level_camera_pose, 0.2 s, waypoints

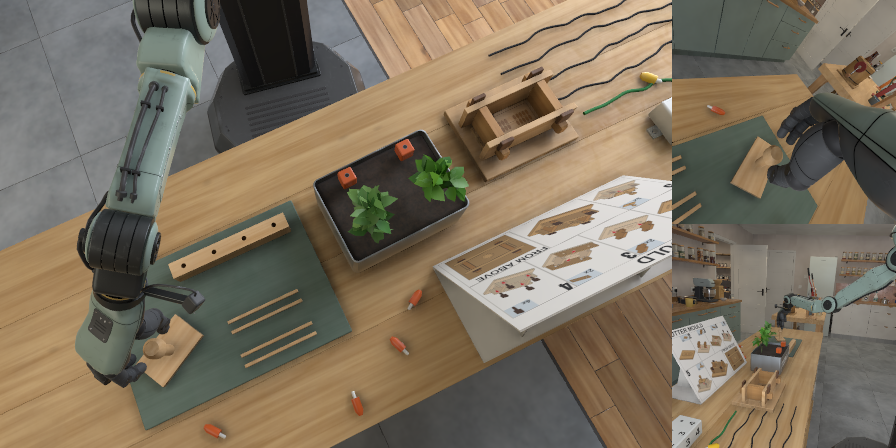R -330 780 31, 0 100 0, -57 0 -82, 48, tips 19 22 149, 31 90 150, 8 89 150, -13 48 80. Camera 904, -4 96 28, 100 4 0
R417695258500600500443500418048t500500500i500500500m500500500r500500500

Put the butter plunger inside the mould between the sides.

R417699258500600500443500418048i500499500r500500501
